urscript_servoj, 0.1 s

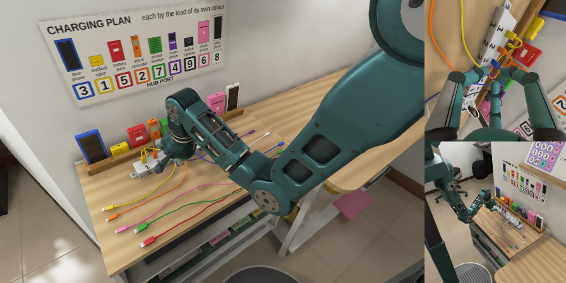R joints -16 8 107 2 -111 19, 510 103 98, 69 2 -72, 72 -5 69, 25, tips 0 -23 154, 17 10 153, -17 10 152. Torso joints 752. Base. Camera 10 283 592, 61 -42 -67, -55 -83 1
servoj([-0.2877, 0.1456, 1.8625, 0.0303, -1.9349, 0.3277])
rq_move(212)
set_thumb([0.000, -0.023, 0.154])
set_index([0.017, 0.010, 0.153])
set_middle([-0.017, 0.010, 0.152])
set_torso([0.752])
set_base([0.000, 0.000, 0.0000])

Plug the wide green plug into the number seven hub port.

servoj([-0.2432, 0.0958, 1.9800, 0.2124, -1.9639, 0.4928])
rq_move(217)
set_thumb([0.000, -0.019, 0.152])
set_index([0.016, 0.010, 0.152])
set_middle([-0.016, 0.010, 0.153])
set_base([0.000, 0.000, -0.0001])
